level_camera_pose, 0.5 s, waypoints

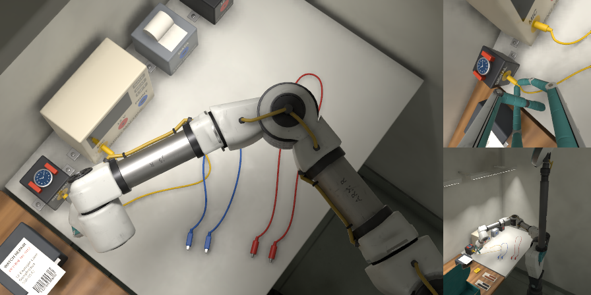R -311 1372 280, -39 87 30, 69 50 -53, 34, tips 0 54 154, 7 3 199, -7 4 200. Base. Camera 2263, 0 96 28, 100 0 0
R422843320461587530569550447034t500500500i500500500m500500500 B500500500

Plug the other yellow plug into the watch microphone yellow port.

R422843321461587531569550447021t500499500i492497500m506496498
